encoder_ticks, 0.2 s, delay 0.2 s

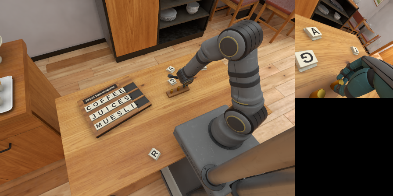R joints -13 27 -2 133 100 -34 -35, 406 -33 46, 0 0 -100, 49 -87 0, 9, tips 13 29 105, 20 50 105, 5 49 105. Torso joints 594. Base. Camera -30 415 794, 50 -23 -84, -42 -91 0
1902,2351,2020,3562,3187,1658,1649,9,13,29,105,20,50,105,5,49,105,594,0,0,2048

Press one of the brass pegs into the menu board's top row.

1919,2273,2037,3576,3266,1636,1545,0,14,41,101,19,45,103,5,43,103,594,0,0,2048
